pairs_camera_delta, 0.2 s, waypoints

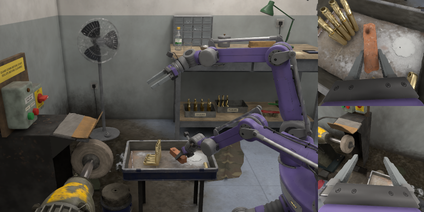R -38 -108 1480, -84 55 -4, -26 -33 91, 80. L 128 305 1785, -33 49 81, 88 -17 45, 40. Camera 971, 0 -94 -34

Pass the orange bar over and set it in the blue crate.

R: position x=+0 y=+0 z=+0 | L: position x=+0 y=+3 z=+1 rotation rx=+0.2 ry=+0.0 rz=+0.1 grip=-10
